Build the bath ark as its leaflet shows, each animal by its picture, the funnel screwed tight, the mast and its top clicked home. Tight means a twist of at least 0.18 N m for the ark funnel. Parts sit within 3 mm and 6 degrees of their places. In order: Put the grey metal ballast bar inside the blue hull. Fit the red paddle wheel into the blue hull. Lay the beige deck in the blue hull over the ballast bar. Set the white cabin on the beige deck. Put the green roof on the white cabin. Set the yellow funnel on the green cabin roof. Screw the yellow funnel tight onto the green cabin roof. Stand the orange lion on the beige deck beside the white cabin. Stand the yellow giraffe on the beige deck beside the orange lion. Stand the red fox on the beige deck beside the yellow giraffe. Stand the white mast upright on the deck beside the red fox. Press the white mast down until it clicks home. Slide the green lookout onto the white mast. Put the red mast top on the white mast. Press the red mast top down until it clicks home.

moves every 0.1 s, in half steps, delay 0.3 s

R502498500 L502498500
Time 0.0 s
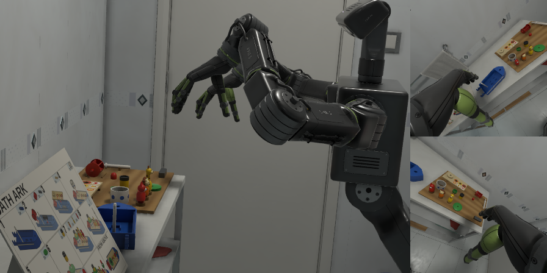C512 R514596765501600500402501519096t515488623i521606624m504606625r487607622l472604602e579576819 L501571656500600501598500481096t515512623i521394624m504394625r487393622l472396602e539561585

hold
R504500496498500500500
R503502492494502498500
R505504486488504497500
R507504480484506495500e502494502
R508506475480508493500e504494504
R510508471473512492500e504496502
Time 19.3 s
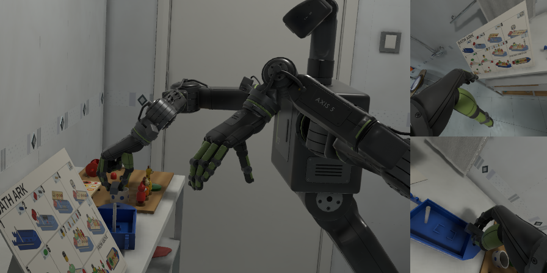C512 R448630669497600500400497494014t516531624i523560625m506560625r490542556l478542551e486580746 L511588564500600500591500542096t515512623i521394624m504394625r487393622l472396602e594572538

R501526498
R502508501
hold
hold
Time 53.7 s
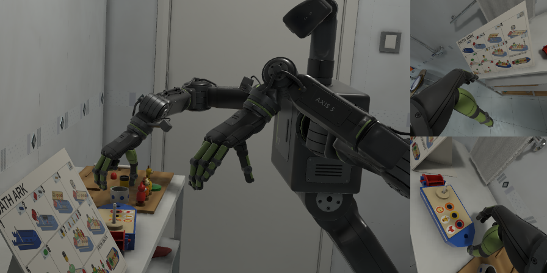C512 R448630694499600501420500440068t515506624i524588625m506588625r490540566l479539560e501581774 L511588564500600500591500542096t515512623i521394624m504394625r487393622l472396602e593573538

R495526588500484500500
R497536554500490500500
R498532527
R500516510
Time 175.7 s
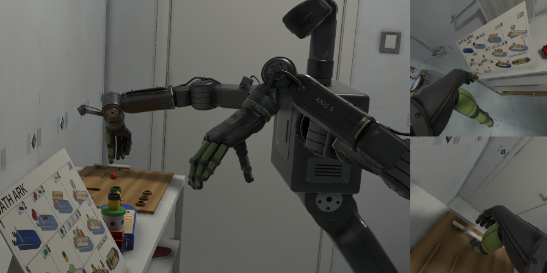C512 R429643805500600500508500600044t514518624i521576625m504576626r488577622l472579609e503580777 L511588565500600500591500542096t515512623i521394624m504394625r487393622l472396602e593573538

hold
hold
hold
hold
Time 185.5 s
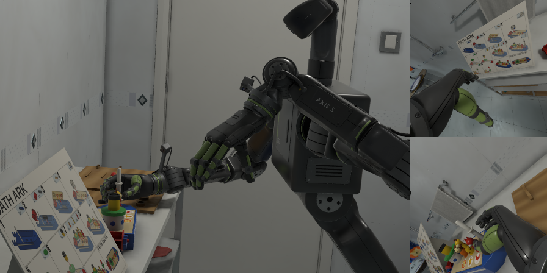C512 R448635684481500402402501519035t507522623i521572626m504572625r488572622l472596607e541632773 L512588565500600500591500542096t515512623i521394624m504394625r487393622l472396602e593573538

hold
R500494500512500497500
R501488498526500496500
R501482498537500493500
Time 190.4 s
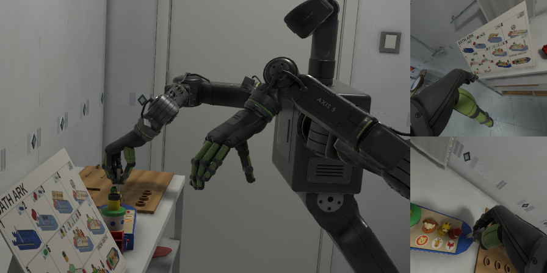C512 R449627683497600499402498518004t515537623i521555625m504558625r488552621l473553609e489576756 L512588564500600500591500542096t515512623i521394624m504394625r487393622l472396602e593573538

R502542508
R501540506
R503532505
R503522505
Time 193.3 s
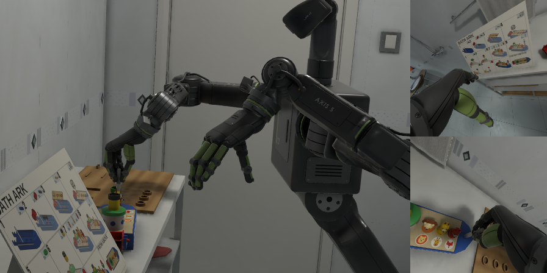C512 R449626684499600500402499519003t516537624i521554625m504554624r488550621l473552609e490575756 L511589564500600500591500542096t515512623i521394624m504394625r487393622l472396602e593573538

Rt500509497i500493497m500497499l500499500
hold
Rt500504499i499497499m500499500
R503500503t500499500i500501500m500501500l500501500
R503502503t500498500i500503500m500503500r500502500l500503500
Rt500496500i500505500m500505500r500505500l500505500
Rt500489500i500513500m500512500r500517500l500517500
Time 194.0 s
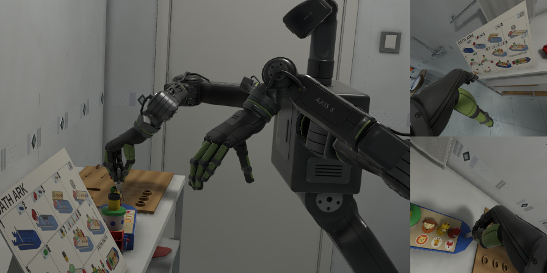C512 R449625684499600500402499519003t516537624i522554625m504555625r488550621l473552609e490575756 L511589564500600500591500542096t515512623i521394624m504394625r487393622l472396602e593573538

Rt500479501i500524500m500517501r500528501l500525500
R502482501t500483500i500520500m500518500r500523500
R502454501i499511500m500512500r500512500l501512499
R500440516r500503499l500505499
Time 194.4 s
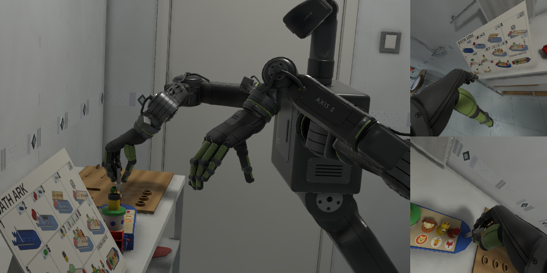C512 R449626684499600500402499519026t516526624i522567625m504566625r488566622l472568610e490575756 L511588565500600500591500542096t515512623i521394624m504394625r487393622l472396602e593573538

R495446547r500501500e520468540
R491476581
R488516602
R488546608
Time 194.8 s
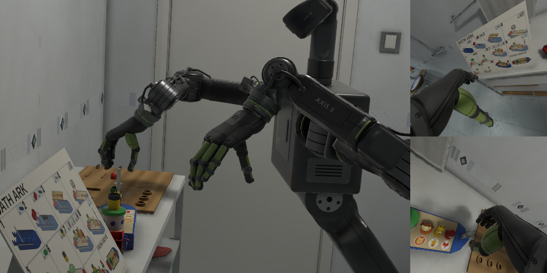C512 R448616688499600500402499519047t516516624i521579625m504578625r488578621l472580609e491570760 L511589564500600500591500542096t515512623i521394624m504394625r487393622l472396602e593573538

R486556609
R486558609e562518567
R486558609
R488556602
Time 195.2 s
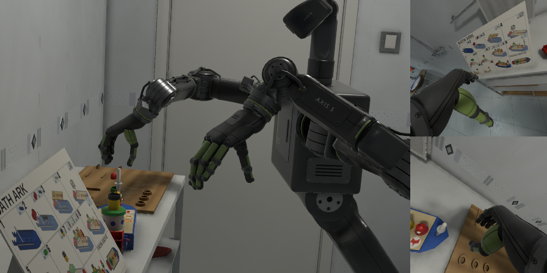C512 R445625713500600499402500518048t515516624i521578625m504578625r488579622l472581609e503575777 L511588565500600500591500542096t515512623i521394624m504394625r487393622l472396602e593573538

R490554591
R491550572
R494544549
R496530526
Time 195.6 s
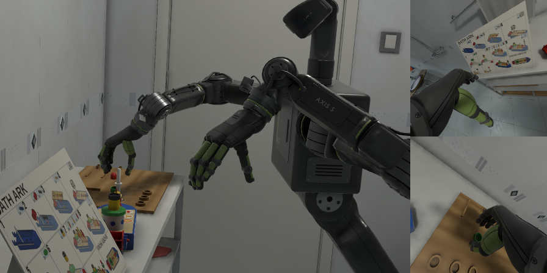C512 R442637734500600499402500518048t515516624i521578625m504578625r488579622l472581609e515578788 L511588565500600500591500542096t515512623i521394624m504394625r487393622l472396602e593573538

R499512511502502501500
hold
R502498500500500500500
hold
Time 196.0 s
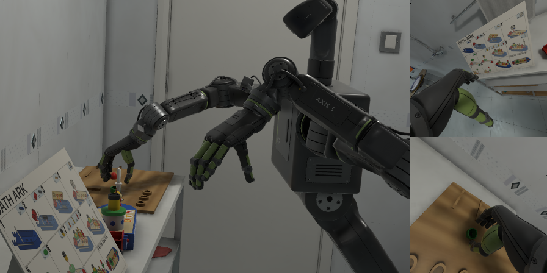C512 R441643739499600500402499519048t515516624i521578625m504578625r488579622l472581609e519580790 L511588565500600500591500542096t515512623i521394624m504394625r487393622l472396602e593573538

hold
hold
hold
hold
R500500498
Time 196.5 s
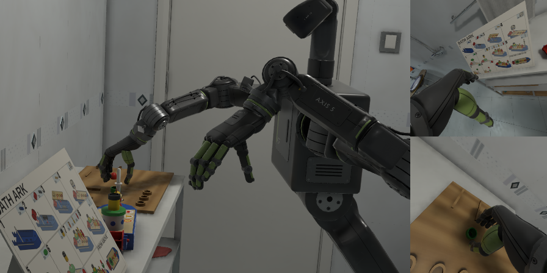C512 R441643739500600500402500519048t515516624i521578625m504578625r488579622l472581609e519580790 L511588565500600500591500542096t515512623i521394624m504394625r487393622l472396602e593573538

hold
R501500498
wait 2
R500512500
R500526500
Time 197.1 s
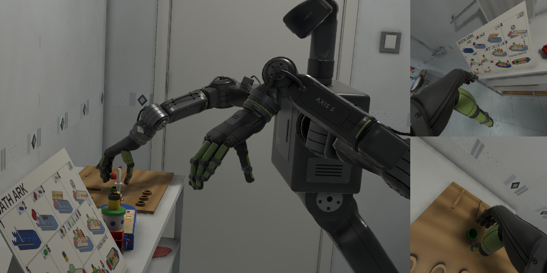C512 R441643739500600500402500519048t515516624i521578625m504578625r488579622l472581609e518580790 L511588565500600500591500542096t515512623i521394624m504394625r487393622l472396602e593573538

R502530500
R502522500
R500512500
hold
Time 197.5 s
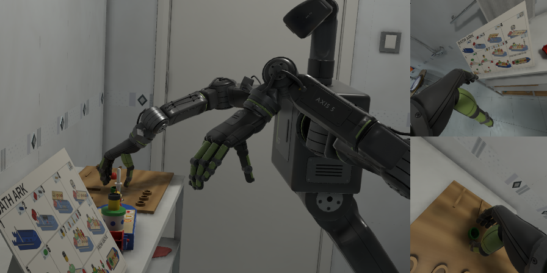C512 R441648739500600500402500519048t515516624i521578625m504578625r488579622l472581609e518582789 L511588565500600500591500542096t515512623i521394624m504394625r487393622l472396602e593573538

R502500500
hold
hold
hold
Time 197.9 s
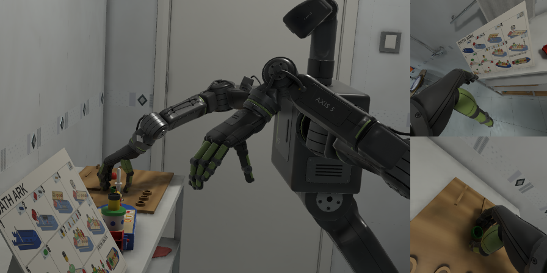C512 R441650738500600500402500519048t515516624i521578625m504578625r488579622l472581609e517583789 L511588565500600500591500542096t515512623i521394624m504394625r487393622l472396602e593573538

R500498502t501508501i501496501m500496501
hold
Rt501509501i500496501m500496501
Rt500506500i500494500m500495500
Ri500494500m500495500
Ri500494499m500494499
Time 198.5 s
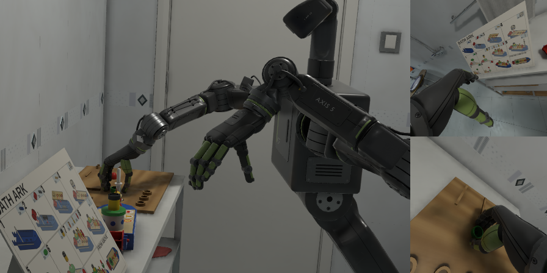C512 R441650739500600500402500519035t517524625i521574626m504574626r488579622l472581609e517583789 L511588565500600500591500542096t515512623i521394624m504394625r487393622l472396602e593573538

Rt500501500
Rm500497499
Rt500502499m501496499
Rt500504499m501495499
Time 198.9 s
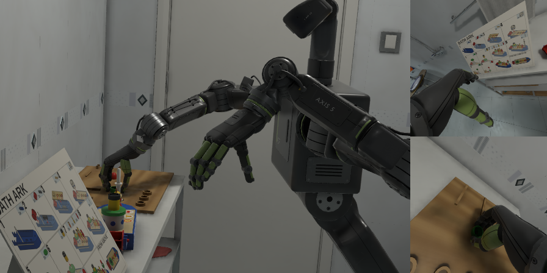C512 R441650739500600500402500519027t516526625i521568626m504569626r488579622l472581609e517583789 L511588565500600500591500542096t515512623i521394624m504394625r487393622l472396602e593573538

Rm501495499
Rt500506499m501495499
R502494500t499507499e498488500
R501472498t499508498m500495499e498484500
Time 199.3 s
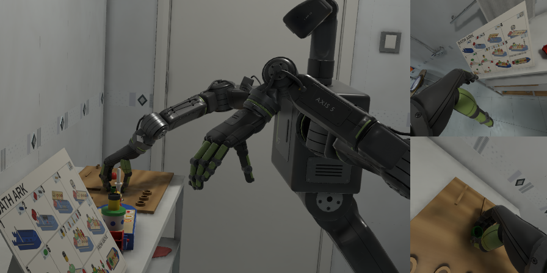C512 R441650739500600500402500519027t516526624i521568625m504568625r488579622l472581609e517583789 L511588565500600500591500542096t515512623i521394624m504394625r487393622l472396602e593573538

R501446489
R507428469
R509418446
R514424422
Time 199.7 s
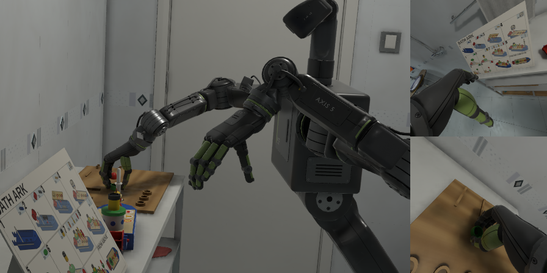C512 R441644738500600500402500519026t516527624i521568625m504568626r488579622l472581609e517580789 L511588565500600500591500542096t515512623i521394624m504394625r487393622l472396602e593573538

R514434408501500498500e443476454
R516444399e437474444
R516448397
R517450395
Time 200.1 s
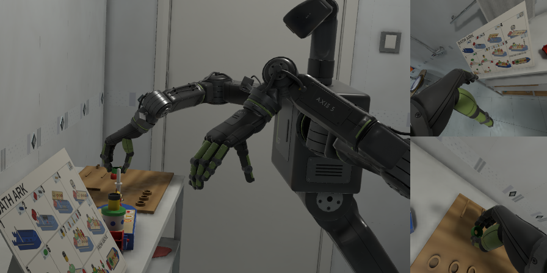C512 R444627719500600500402500519026t516528624i521568625m504568626r488579622l472581609e509576783 L511588565500600500591500542096t515512623i521394624m504394625r487393622l472396602e593573538

R518450397
R518458405502498500500
R514466416e460474430
R511484437 Le500500500
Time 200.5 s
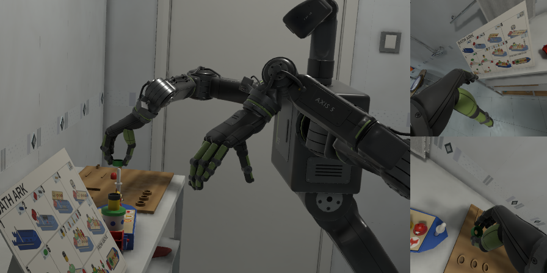C512 R447617699500600501402500519026t516528624i521568625m504568626r488579622l472581609e496571768 L511589564500600500591500542096t515512623i521394624m504394625r487393622l472396602e593573538

R508498459
R503502481
hold
hold
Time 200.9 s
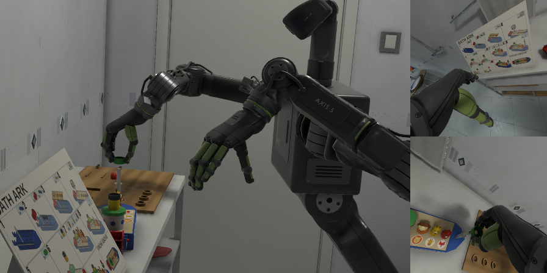C512 R449614684500600502402500518026t516528624i521568625m504568626r488579622l472581609e490568756 L511588564500600500591500542096t515512623i521394624m504394625r487393622l472396602e593573538

hold
R502498501
hold
R502498501
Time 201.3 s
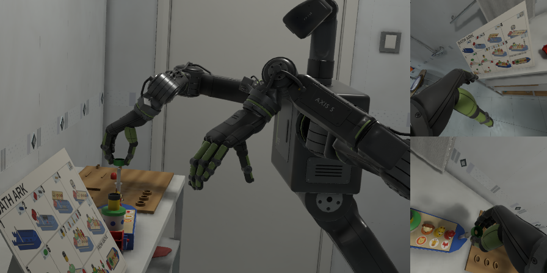C512 R449614684500600502402500518026t516528624i521568625m504568626r488579622l472581609e489568755 L511589564500600500591500542096t515512623i521394624m504394625r487393622l472396602e593573538

hold
hold
hold
R503498503
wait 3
R501504504502500501500
R500512502507500502500
R502520500505500503500
R500524500502500501500
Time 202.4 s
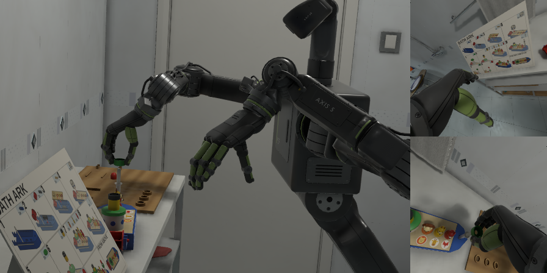C512 R449615684500600503402499518026t516528624i521568625m504568626r488579622l472581609e489568755 L511589564500600500591500542096t515512623i521394624m504394625r487393622l472396602e593573538

R502532501
R501536504
R501536504
R501530504
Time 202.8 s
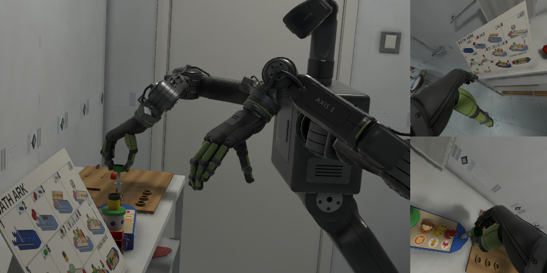C512 R449621684499600506402498518026t516528624i521568625m504568626r488579622l472581609e489571753 L511589564500600500591500542096t515512623i521394624m504394625r487393622l472396602e593573538

R501516504
R501506504
Rt498500500m500499499
Rt497500501i499498500m499499499
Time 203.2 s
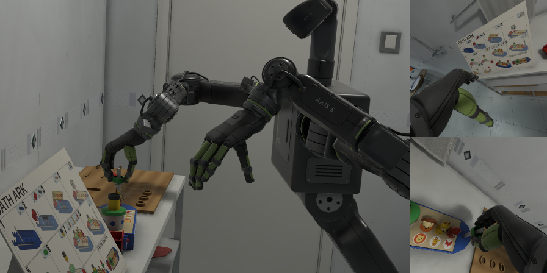C512 R449626684499600505402498518026t517528624i521568625m504568626r488579622l472581609e489574754 L511589564500600500591500542096t515512623i521394624m504394625r487393622l472396602e593573538

Rt497501501i499497500m499500499
Rt498504500i499497500m499499499
R502498501t499506499i500497500m500499499
Rt499505499i500497499
Rt499502499i500498499m501499500
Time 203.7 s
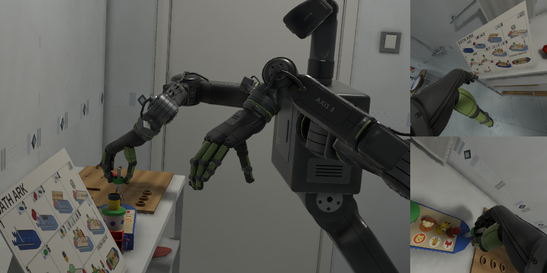C512 R449627684499600505402498518027t514526625i520567626m503568625r488579622l472581609e489574754 L511589564500600500591500542096t515512623i521394624m504394625r487393622l472396602e593573538

Rt500501500i500499500m500499500
Rt500499500i500501500m500501500r500501500l500501500
Rt500497500i500503500m499503500r500504500l500504500
Rt500495500i500506500m500506500r500506500l500505500
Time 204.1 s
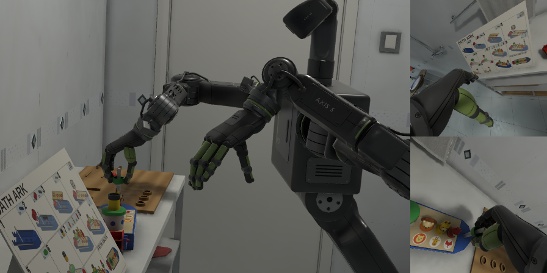C512 R449627684499600505402498518027t514526625i521567626m504568625r488579622l472581609e489574754 L511589564500600500591500542096t515512623i521394624m504394625r487393622l472396602e593573538

Rt501489499i500510499m500509500r500508500l501505500
Rt501492499i500508500m501506500r500503500l500502500
Rt501496499i500504500r500498500l500497500
Rr500493500l500493500
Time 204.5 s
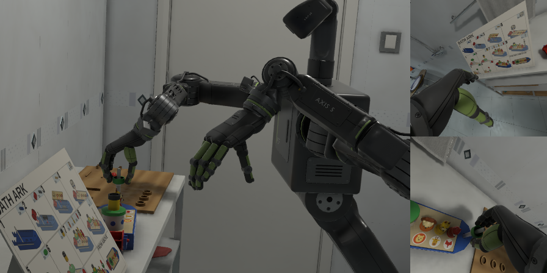C512 R449627684499600506402498518042t514518625i521575625m503575625r488586622l473587609e489574754 L511589564500600500591500542096t515512623i521394624m504394625r487393622l472396602e593573538

Rr500493500
R501494504r500495500
R501476512
R498460527
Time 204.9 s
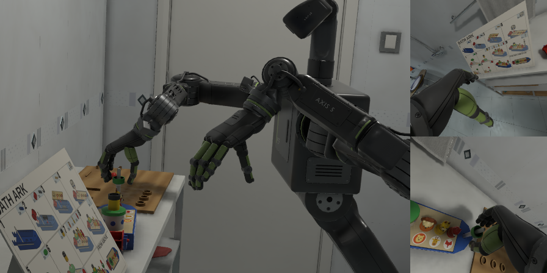C512 R449627684499600506402498518046t515516624i521578626m504577625r488579622l473580609e489574753 L511589564500600500591500542096t515512623i521394624m504394625r487393622l472396602e593573538

R493470564
R487492598498500500500e542496580
R484508617e558502593 Le500500500
R483516624498500500500e566506591
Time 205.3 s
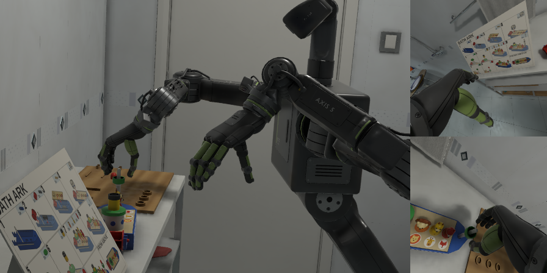C512 R448621690499600506402498518046t515516624i521578626m504577625r488578622l473580609e491572759 L511589564500600500591500542096t515512623i521394624m504394625r487393622l472396602e593573538

R485520621e570510582
R484516619498500500500e574508574
R483520622e571510563
R483518622498502500500e569504555
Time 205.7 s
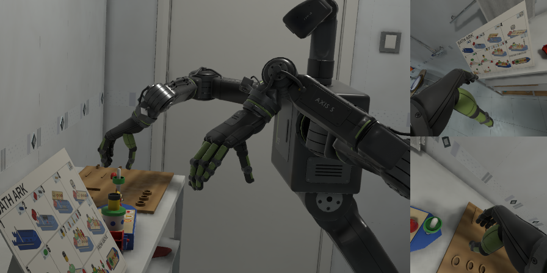C512 R444624716499600504402498518046t515516624i521578626m504577625r488578622l473580609e505573779 L511588565500600500591500542096t515512623i521394624m504394625r487393622l472396602e593573538

R483518622
R482518620498500500500
R482520620498500500500
R484522617498500500500
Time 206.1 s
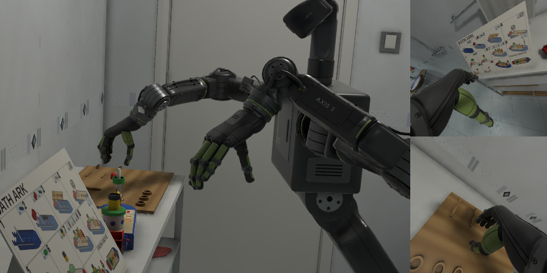C512 R440629742499600502402499519046t515516624i521578626m504577625r488578622l473580609e520575791 L511588565500600500591500542096t515512623i521394624m504394625r487393622l472396602e593573538

R485530607498500500500
R488534592
R493538562
R496536532
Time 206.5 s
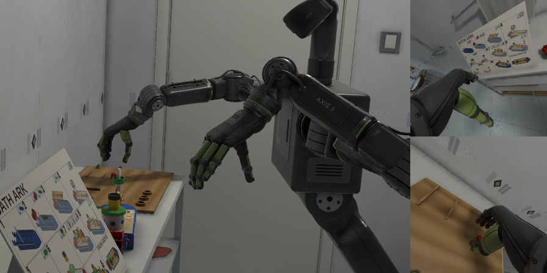C512 R435635769499600500402499518046t515516624i521578626m504577625r488578622l473580609e529576796 L511588565500600500591500542096t515512623i521394624m504394625r487393622l472396602e593573538

R497524513500500500500
hold
R501500498
hold
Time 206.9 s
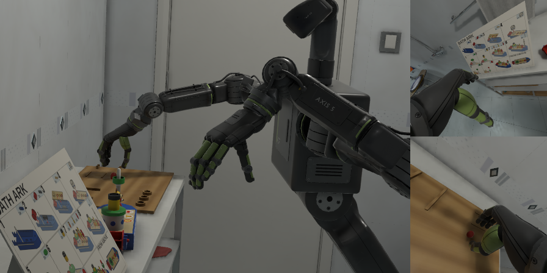C512 R434642776499600500402499518046t515516624i521578626m504577625r488578622l473580609e530578796 L511588565500600500591500542096t515512623i521394624m504394625r487393622l472396602e593573538

hold
hold
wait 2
R500498498
hold
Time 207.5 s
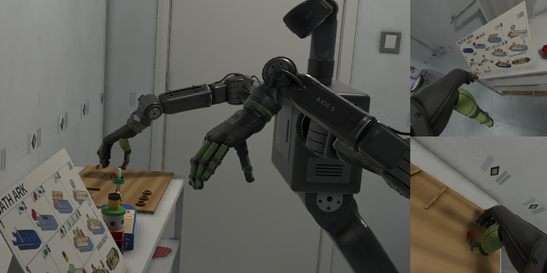C512 R434642776499600500402499518046t515516624i521578626m504577625r488578622l473580609e530578796 L511588565500600500591500542096t515512623i521394624m504394625r487393622l472396602e593573538

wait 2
R501512496t500504500i500495500m500496500r500495500l500495500
R501526494500502498500
R499532496t500504500m500496500e488502495
R500526500m500499500
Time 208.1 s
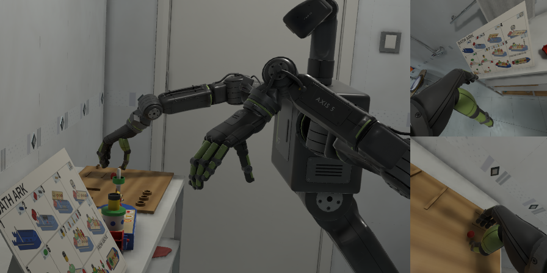C512 R434642776499600500402499518046t515516624i521578626m504577625r488578622l473580609e530578796 L511588565500600500591500542096t515512623i521394624m504394625r487393622l472396602e593573538

R500512502t500507499i500496499m500499500
R502504500t500501500i500498500
Rt500506499i500496499m500498499
Rt500498500i500502500m500500501
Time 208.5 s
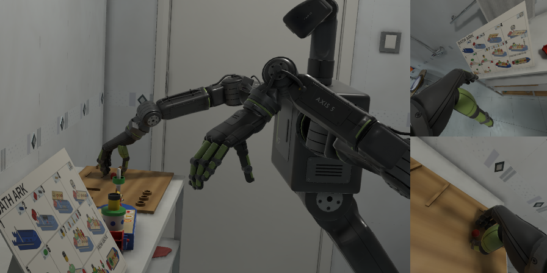C512 R434649775500600500402500519036t515522624i521572625m504573625r488573622l473575609e528579795 L511588565500600500591500542096t515512623i521394624m504394625r487393622l472396602e593573538

Rt500498500m500501500
Rt500496501
Rt500498501
hold
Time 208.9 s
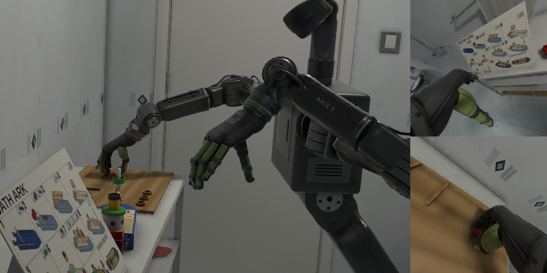C512 R434649775500600500402500519033t515523624i521571625m504572625r488573622l473575609e528579795 L511588565500600500591500542096t515512623i521394624m504394625r487393622l472396602e593573538

Rt500506500i500495500m500495500r500493500l500494500
Rt500512500i500489500m500489500r500487500l500487500
Rt500512500i500489500m500489500r500487500l500487500
Rt500510500i500490500m500489500r500494500l500495500
Rt500503499i500499500m500499500r500497500l500497500
Rt501508497i500498499m500499499r500498500l500498500
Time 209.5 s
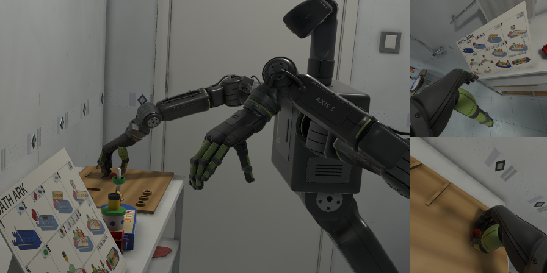C512 R434649775500600500402500519022t515529624i521565625m504566625r488564622l472566609e528579795 L511588565500600500591500542096t515512623i521394624m504394625r487393622l472396602e593573538

Rt501513495i500496498m500498498
Rt501511496
R501496498t500508498m500495498r500498500l500498500
R502478485t499504499
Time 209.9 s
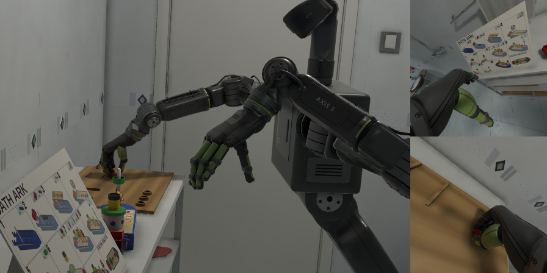C512 R434649775500600500402500519012t516534624i521561625m504563625r488559622l472561609e528579795 L511588565500600500591500542096t515512623i521394624m504394625r487393622l472396602e593573538

R504456468
R511448437t500506498
R517450409i500497499
R517452393
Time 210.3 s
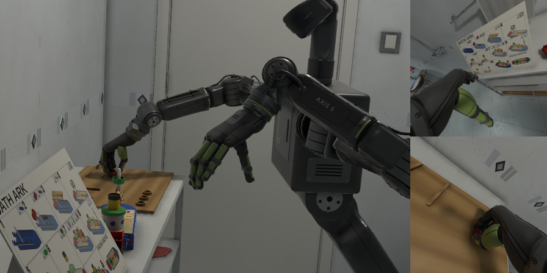C512 R434646773500600500402500519011t515535624i521560625m504563625r488557622l472559609e528578795 L511588565500600500591500542096t515512623i521394624m504394625r487393622l472396602e593573538

R516454389t500509497i500496499e465490482
R517456387t500510497m501495498e457486478
R517458387t500511497i499495499e449488469
R520458388500498500500e446490464
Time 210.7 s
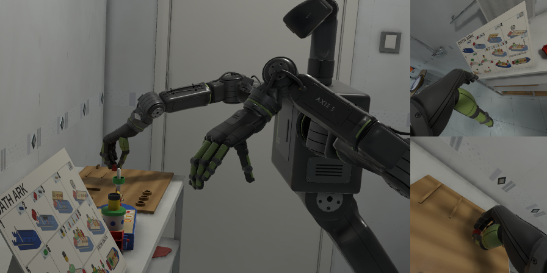C512 R438634750500600500402500519011t515535623i521559624m504562625r488557622l472559609e523577793 L511588565500600500591500542096t515512623i521394624m504394625r487393622l472396602e593572538

R518456388m500494498e439486455
R518458388i500495498r500499500l500499500e438484447
R519456386e436482440
R519456386498500499500e435478428
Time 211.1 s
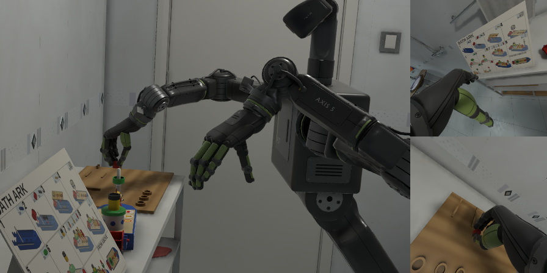C512 R442626729499600500402499519010t515535624i521559625m504562625r488557622l472559609e511574785 L511588565500600500591500542096t515512623i521394624m504394625r487393622l472396602e593573538

R520458388
R518464397
R516470407
R512486431
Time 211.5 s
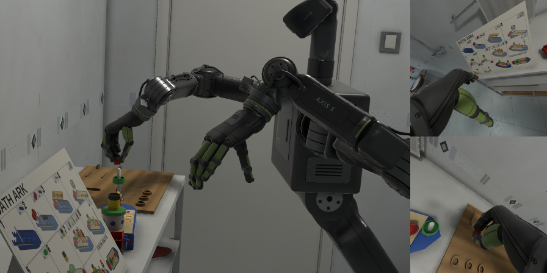C512 R445617704500600500402500519010t515535624i521558624m504562625r488556622l472558609e498569770 L511588565500600500591500542096t515512623i521394624m504394625r487393622l472396602e593573538

R509500454t500507498i500498499
R505504480
R503502495
Ri499497500
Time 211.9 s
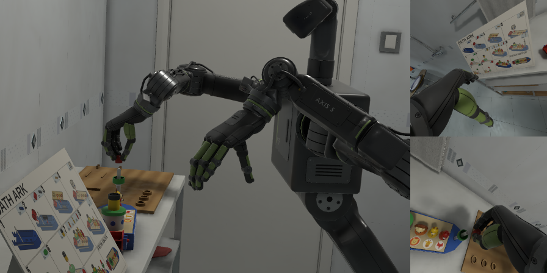C512 R448613686500600500402500519010t515535624i521558624m504562625r488556622l472558609e490568757 L511589564500600500591500542096t515512623i521394624m504394625r487393622l472396602e593573538

hold
hold
hold
hold
